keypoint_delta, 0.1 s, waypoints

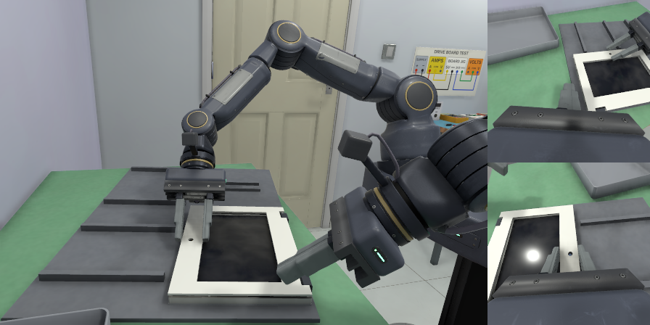R -78 305 513, 3 67 -74, -100 0 -4, 36. L 64 240 329, -73 67 15, 20 0 98, 0. Camera 341, 1 31 95, 100 -4 0

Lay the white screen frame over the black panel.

R500502500510500500490500500 L500500501500500499501500499
